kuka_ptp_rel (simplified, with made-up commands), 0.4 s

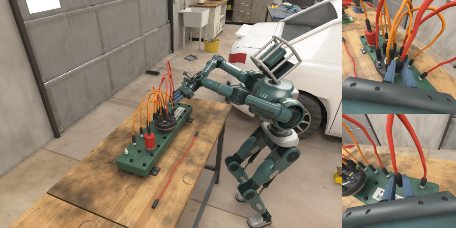R joints 116 52 -110 111 47 -60 77, 604 -233 216, 86 -4 -50, -5 -100 0, 18. L joints 114 -8 -105 63 59 -80 87, 640 -53 257, 84 22 -50, 23 -97 -5, 18. Torso joints 339. Base. Camera 853 1259 990, -12 -84 -53, -99 16 -2

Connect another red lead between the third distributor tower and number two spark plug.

R: PTP_REL {A1 -6.18, A2 -5.31, A3 0.43, A4 -12.15, A5 -1.83, A6 6.03, A7 -1.41}
R: GRIP(0.0)
L: PTP_REL {A1 -3.25, A2 -3.51, A3 0.44, A4 -11.12, A5 -0.37, A6 2.50, A7 -2.58}
L: GRIP(0.0)
